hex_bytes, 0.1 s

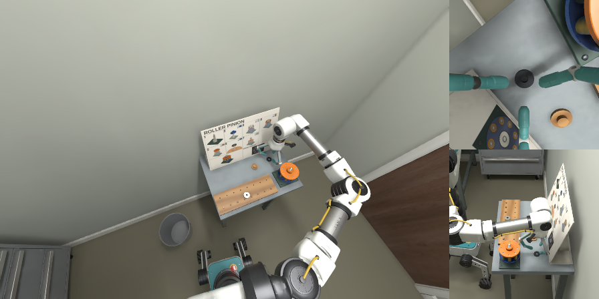R 268 904 484, 0 100 0, -68 0 -73, 44, tips 0 -29 167, 24 14 168, -25 14 167. Base. Camera 1724, 0 86 52, 100 0 0

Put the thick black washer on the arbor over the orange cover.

807801877800800800BF3800800800800800800800800800800800800
